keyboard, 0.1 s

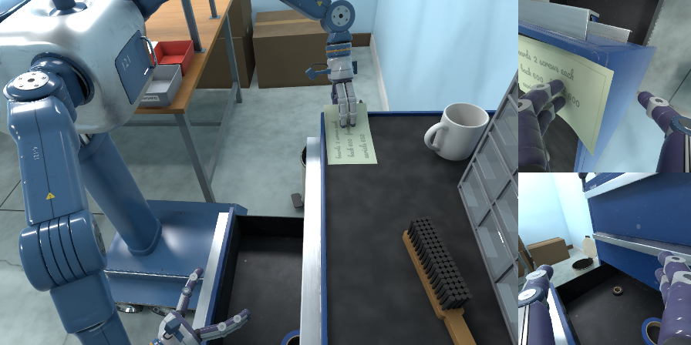R -163 718 299, 67 6 74, 73 9 -67, 126, tips 0 -75 146, 12 74 147, -12 74 147. L 155 561 687, 3 88 -48, -6 48 88, 92, tips 0 51 146, 12 -58 147, -12 -58 147. Camera 1510, -8 74 67, 99 10 0

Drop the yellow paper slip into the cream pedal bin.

L> r1 w1 x15 index 0 2 0 middle 0 2 0
